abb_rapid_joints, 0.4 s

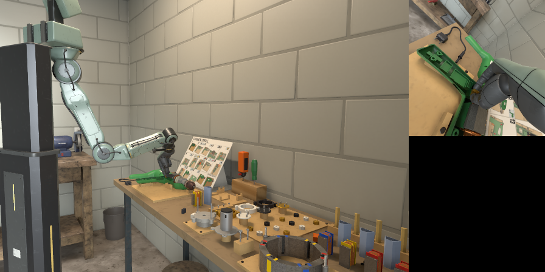R joints 42 16 93 37 -101 -91, 522 -242 64, 13 -14 -98, 57 82 -4, 3, tips 19 41 148, 21 72 149, 8 54 76, -14 52 67. Torso joints 755. Base. Camera -816 -1155 431, 89 44 -9, 45 -89 1
MoveAbsJ [42.0,15.7,93.1,36.7,-101.1,-91.4], vmax, fine, tool0;
g_MoveTo 2.8;
Set_thumb [19.0,40.8,147.9];
Set_index [21.3,71.7,149.4];
Set_middle [8.4,53.7,75.9];
Set_ring [-14.2,52.1,67.4];
Set_torso [755.4];
Set_base [0.0,0.0,0.0];

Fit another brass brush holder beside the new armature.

MoveAbsJ [44.1,16.1,91.2,40.6,-101.0,-92.6], vmax, fine, tool0;
g_MoveTo 0.0;
Set_thumb [20.6,50.4,145.1];
Set_index [23.0,63.6,146.8];
Set_middle [8.4,53.7,75.8];
Set_ring [-14.3,52.2,67.4];
